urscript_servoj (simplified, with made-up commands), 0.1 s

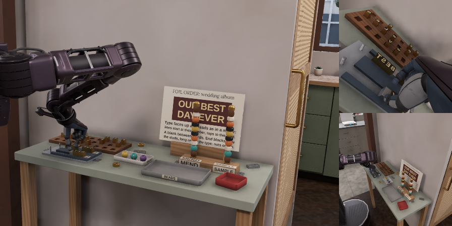R joints 99 22 -128 132 -145 73 -61, 400 -17 44, 0 0 -100, 99 15 0, 11, tips 13 23 104, 13 57 105, 5 37 53, -8 36 47, -19 35 43. Torso joints 642. Base. Camera -541 -975 462, 83 51 -21, 53 -85 5
servoj([1.7364, 0.3817, -2.2346, 2.3053, -2.5366, 1.2726, -1.0560])
rq_move(220)
set_thumb([0.013, 0.023, 0.104])
set_index([0.013, 0.057, 0.105])
set_middle([0.005, 0.037, 0.053])
set_ring([-0.008, 0.036, 0.047])
set_little([-0.019, 0.035, 0.043])
set_torso([0.642])
set_base([0.000, 0.000, 0.0000])

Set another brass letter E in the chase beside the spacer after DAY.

servoj([1.7882, 0.3890, -2.2104, 2.1724, -2.4387, 1.1473, -1.1763])
rq_move(214)
set_thumb([0.012, 0.021, 0.104])
set_index([0.012, 0.057, 0.105])
set_middle([0.005, 0.036, 0.059])
set_ring([-0.008, 0.035, 0.052])
set_little([-0.019, 0.034, 0.046])
set_base([0.000, 0.000, 0.0003])
